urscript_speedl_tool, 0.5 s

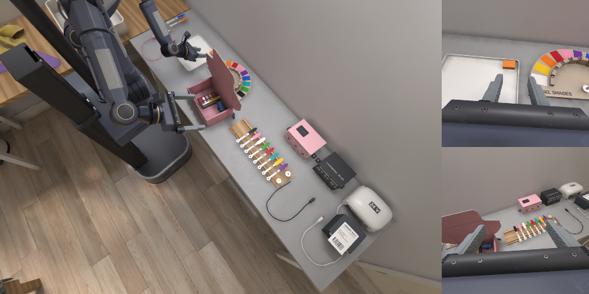R -81 635 357, 85 45 28, 31 3 -95, 110. L -109 974 932, 65 59 48, 59 0 -80, 45. Base. Camera 1063, 0 94 34, 100 0 0

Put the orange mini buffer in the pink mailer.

speedl(in_tool([0.000, 0.000, 0.000, 0.00, 0.00, 0.00]), a=5) # right
rq_move(0) # right
speedl(in_tool([0.011, -0.028, 0.058, 0.05, 0.03, -0.04]), a=5) # left
rq_move(151) # left
set_base([0.000, 0.000, 0.000])
